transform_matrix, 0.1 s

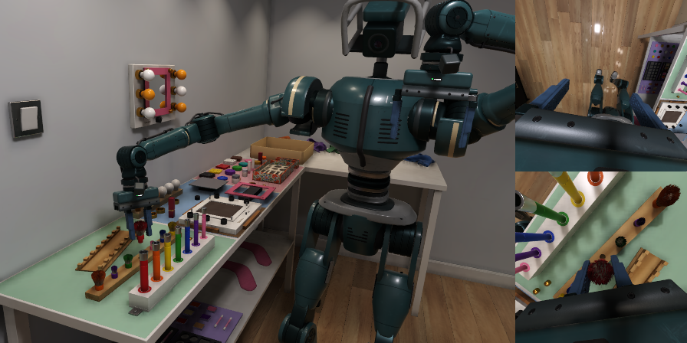R 467 -490 92, 9 19 -98, 92 -40 0, 36. L 379 173 438, 0 0 -100, 0 -100 0, 110. Base. Camera 1166 226 556, -85 -45 -27, -48 88 5
right matrix: 0.389 0.917 0.087 0.467 0.896 -0.399 0.193 -0.490 0.212 0.003 -0.977 0.092; gripper: 0.036
left matrix: 1.000 0.001 0.000 0.379 0.001 -1.000 0.000 0.173 0.000 0.000 -1.000 0.438; gripper: 0.110
base: 0.000 0.000 0.000

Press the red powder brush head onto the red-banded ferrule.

right matrix: 0.395 0.913 0.098 0.482 0.888 -0.407 0.212 -0.473 0.234 0.003 -0.972 0.135; gripper: 0.000
